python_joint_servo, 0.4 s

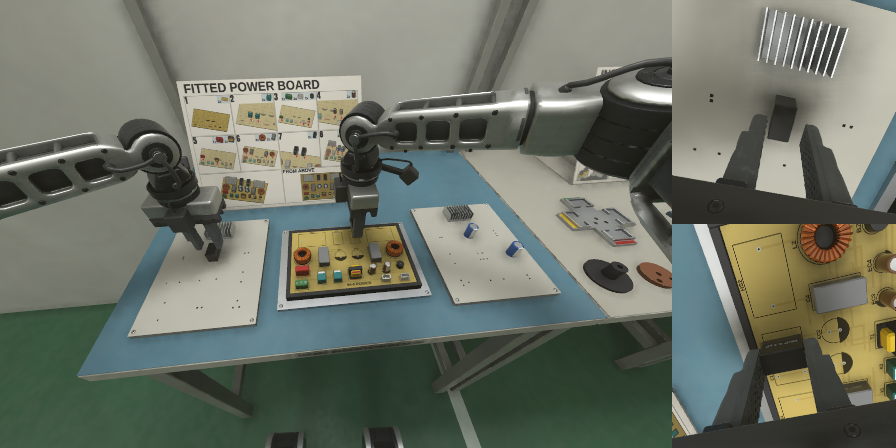R joints 96 20 -106 86 -83 77 -29, 475 -61 62, 0 0 -100, -100 -6 0, 33. L joints 82 53 -88 102 -96 86 -127, 445 241 55, 0 -1 -100, 6 -100 1, 29. Torso joints 405. Base. Head -2 46. Camera 121 -3 429, 70 -3 -72, -4 -100 0
right.servo_j([1.677, 0.346, -1.844, 1.496, -1.450, 1.347, -0.513])
right.gripper.move(0.033)
left.servo_j([1.429, 0.926, -1.534, 1.788, -1.667, 1.509, -2.221])
left.gripper.move(0.029)
torso.move(0.405)
base.move(0.000, 0.000, 0.000)
head.move(-0.042, 0.798)

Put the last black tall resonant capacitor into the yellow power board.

right.servo_j([1.670, 0.339, -1.848, 1.488, -1.457, 1.341, -0.509])
right.gripper.move(0.000)
left.servo_j([1.424, 0.928, -1.538, 1.785, -1.673, 1.504, -2.224])
